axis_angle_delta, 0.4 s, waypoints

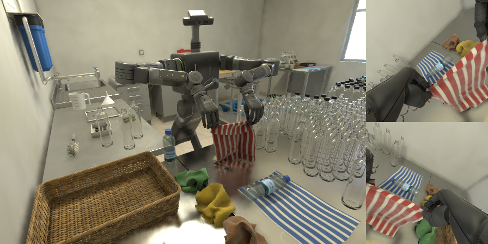R 430 -252 253, 8 12 -99, 97 -24 5, 0, tips 18 46 122, 22 58 127, 5 52 124, -12 49 121, -27 51 109. L 479 -55 229, 4 -5 -100, -95 30 -5, 0, tips 14 -41 123, 20 -52 126, 3 -50 126, -13 -47 122, -28 -49 109. Base. Camera 1023 -813 604, -77 52 -38, 57 82 -4

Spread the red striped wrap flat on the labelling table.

right position: -0.4 0.3 3.0; rotation: 0.62 0.78 0.08 0.4; thumb: -0.1 0.6 -0.2; index: -0.1 -1.1 -0.4; middle: 0.0 -0.2 -0.1; ring: 0.0 0.0 0.0; little: 0.0 0.0 0.0
left position: -0.8 0.6 4.0; rotation: -0.31 -0.23 -0.92 0.3; thumb: 0.5 -2.3 -1.1; index: -0.1 1.9 -0.8; middle: 0.2 0.9 -0.5; ring: 0.0 -0.1 0.0; little: 0.0 -0.1 0.0
base: 0.0 0.0 0.0
